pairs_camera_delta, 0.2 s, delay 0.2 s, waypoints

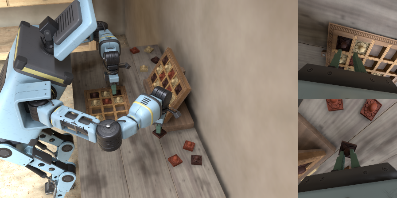R 49 142 1592, -3 75 66, -26 63 -73, 18. L -193 -52 1836, -3 75 66, 22 64 -73, 36. Base. Camera 1238, 3 -75 -66

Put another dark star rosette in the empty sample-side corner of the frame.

R: position x=-61 y=-26 z=+19 rotation rx=-0.4 ry=+8.4 rz=+7.5 grip=-17 | L: position x=+51 y=-55 z=+66 rotation rx=+0.1 ry=+0.3 rz=+0.3 | base forward=+0 left=+0 turn_left=+0.0
